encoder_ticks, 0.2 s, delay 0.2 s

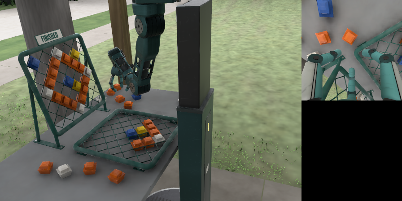R joints 33 16 106 -21 -88 -152, 418 -263 153, 0 0 -100, -39 92 0, 62, tips 0 -39 153, 34 20 152, -34 19 152. Torso joints 736. Base. Camera -402 1082 803, 38 -82 -43, -92 -39 -7
2418,2234,3258,1807,1043,322,62,0,-39,153,34,20,152,-34,19,152,736,0,0,2048

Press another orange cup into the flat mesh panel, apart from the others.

2455,2226,3192,1814,1118,335,62,0,-40,153,34,19,152,-34,19,152,736,0,0,2048
